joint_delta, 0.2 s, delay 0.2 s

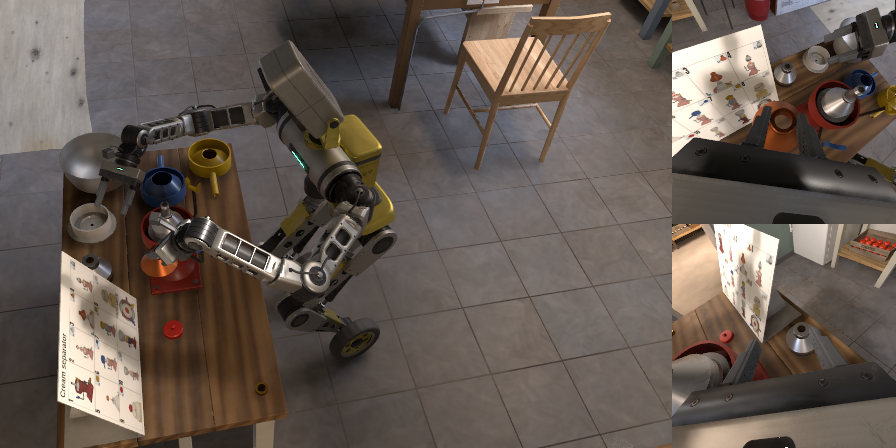R joints 58 37 -38 88 -109 62 -12, 621 -150 235, 60 57 -56, 69 -72 1, 69. L joints 90 38 -59 78 -83 80 -19, 580 136 347, 36 -58 -73, -85 -52 0, 35. Torso joints 233. Base. Camera 802 1161 1643, -39 -53 -76, -86 50 9

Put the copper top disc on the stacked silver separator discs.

R608336423222422489488500 L532420491551494497594490 B500500500
